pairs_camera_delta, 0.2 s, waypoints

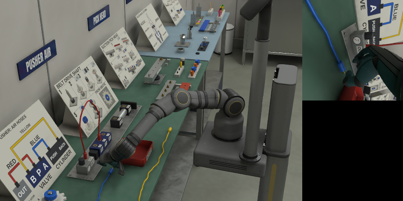R -172 278 1759, 16 51 84, -96 -10 25, 15, tips 14 20 91, 14 59 92, 5 36 62. Camera 1058, -2 -90 -44

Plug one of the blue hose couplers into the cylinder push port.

position x=+2 y=+23 z=+12 rotation rx=+0.3 ry=+0.0 rz=+0.1 grip=+1 thumb thumb_x=+0 thumb_y=+0 thumb_z=+0 index index_x=+0 index_y=+0 index_z=+0 middle middle_x=+0 middle_y=+1 middle_z=-1
